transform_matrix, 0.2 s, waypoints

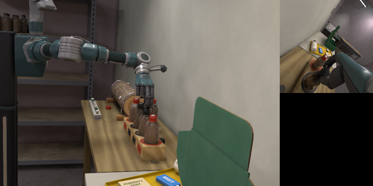R 548 -573 185, -2 -24 -97, -7 -97 24, 28, tips 15 23 124, 23 65 125, 6 67 125, -10 43 56, -22 41 51. Base. Camera 201 -1799 489, 24 95 -20, 97 -23 7
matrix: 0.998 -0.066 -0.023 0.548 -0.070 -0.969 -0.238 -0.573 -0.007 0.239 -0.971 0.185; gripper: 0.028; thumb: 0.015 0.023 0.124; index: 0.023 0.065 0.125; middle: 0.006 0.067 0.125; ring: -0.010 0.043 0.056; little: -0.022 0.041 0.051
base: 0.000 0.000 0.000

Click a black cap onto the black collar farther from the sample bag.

matrix: 0.998 -0.066 -0.022 0.547 -0.069 -0.969 -0.237 -0.576 -0.006 0.238 -0.971 0.184; gripper: 0.013; thumb: 0.015 0.036 0.122; index: 0.023 0.059 0.124; middle: 0.006 0.061 0.123; ring: -0.010 0.044 0.055; little: -0.021 0.041 0.051
